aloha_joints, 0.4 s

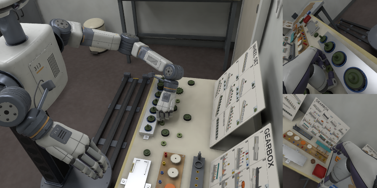R joints 3 112 17 120 98 -65 37, 460 -362 336, 0 0 -100, 100 0 0, 96, tips 15 -12 123, 21 106 124, 4 106 125, -13 107 122, -28 104 102. L joints 58 34 -66 76 98 -73 -69, 556 123 -5, 0 0 -100, 17 98 0, 9, tips 18 -29 106, 18 -63 107, 7 -43 72, -10 -40 64, -21 -39 57. Torso joints 657. Base. Camera 747 -654 872, -26 70 -67, 96 26 -9
[1.012, 0.593, -1.147, 1.323, 1.709, -1.271, -1.210, 0.09, 0.018, -0.029, 0.106, 0.018, -0.063, 0.107, 0.007, -0.043, 0.072, -0.010, -0.040, 0.064, -0.021, -0.039, 0.057, 0.061, 1.955, 0.289, 2.086, 1.704, -1.134, 0.651, 1.00, 0.015, -0.012, 0.123, 0.021, 0.106, 0.124, 0.004, 0.106, 0.125, -0.013, 0.107, 0.122, -0.028, 0.104, 0.102, 0.657, 0.000, 0.000, 0.000]

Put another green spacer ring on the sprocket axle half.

[1.041, 0.651, -1.118, 1.405, 1.720, -1.299, -1.126, 0.00, 0.018, -0.031, 0.105, 0.018, -0.059, 0.106, 0.007, -0.043, 0.067, -0.010, -0.040, 0.059, -0.020, -0.040, 0.055, 0.062, 1.956, 0.289, 2.087, 1.704, -1.134, 0.653, 1.00, 0.015, -0.012, 0.123, 0.021, 0.106, 0.124, 0.004, 0.106, 0.125, -0.013, 0.107, 0.122, -0.028, 0.104, 0.102, 0.657, 0.000, 0.000, 0.000]
